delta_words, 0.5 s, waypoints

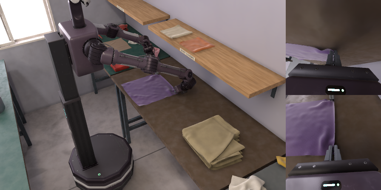R 166 1160 1597, -35 72 60, 88 2 48, 6. L 33 1160 1861, 28 72 -64, 90 2 43, 2. Base. Camera 1176, -4 59 80, 100 7 0

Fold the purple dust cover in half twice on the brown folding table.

R left 12 up 4 near 6 tipaway 1 tipright 1 open 1 L left 12 up 6 near 6 tipaway 0 open 3 B500500500
